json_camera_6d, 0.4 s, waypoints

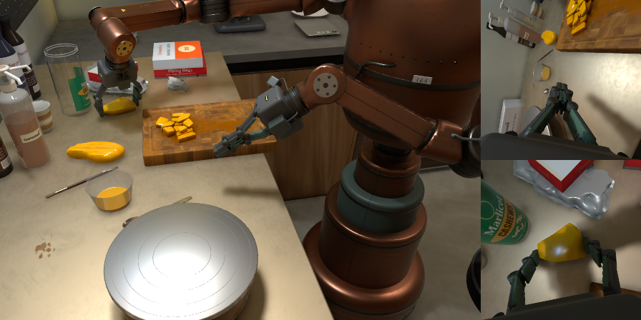R -376 -167 1233, -23 53 81, 82 -34 46, 99. L -40 -25 891, -80 48 35, 59 57 57, 0. Camera 1526, 0 -80 -60
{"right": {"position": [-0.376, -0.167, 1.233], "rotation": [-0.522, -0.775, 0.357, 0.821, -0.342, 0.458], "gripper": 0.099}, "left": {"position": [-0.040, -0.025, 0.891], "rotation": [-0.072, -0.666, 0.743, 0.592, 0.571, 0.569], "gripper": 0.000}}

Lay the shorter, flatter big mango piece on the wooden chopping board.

{"right": {"position": [-0.377, -0.198, 1.210], "rotation": [-0.561, -0.757, 0.334, 0.790, -0.369, 0.491], "gripper": 0.095}, "left": {"position": [-0.041, -0.025, 0.891], "rotation": [-0.072, -0.666, 0.743, 0.592, 0.571, 0.569], "gripper": 0.000}}
